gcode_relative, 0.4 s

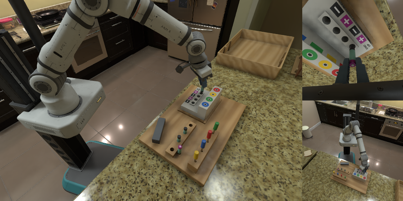R 700 240 125, 27 18 -95, -56 83 0, 12. Camera 665 -398 601, -25 68 -69, 96 29 -7

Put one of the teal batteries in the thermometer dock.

G91 G1 X-1.6 Y-1.2 Z-13.2 A0.3 B-0.4 C0.0 S0.4
